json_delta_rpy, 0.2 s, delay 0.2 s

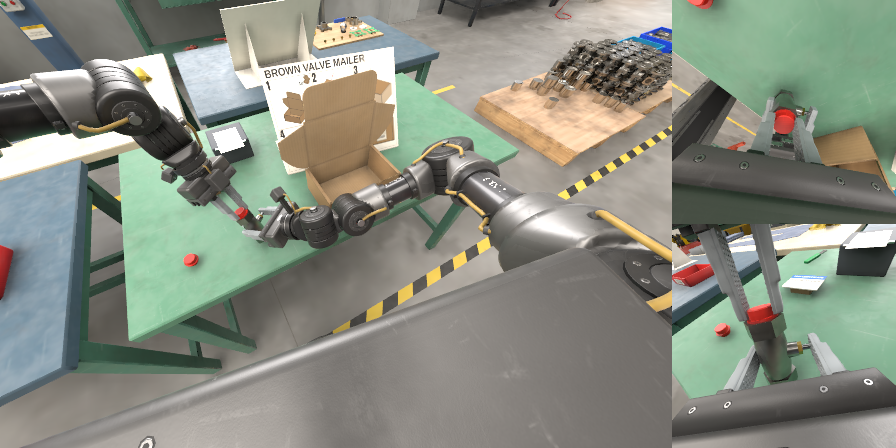R 506 73 52, 58 70 -41, 77 -64 0, 65. L 512 100 107, -27 -31 -91, 77 -64 -1, 26. Base. Camera 118 -22 557, 52 -17 -84, -31 -95 0

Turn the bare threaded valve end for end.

{"right": {"grip": 0.50}, "left": {"rotation": {"roll": -0.1, "pitch": 0.1, "yaw": 0.0}, "grip": 0.45}}
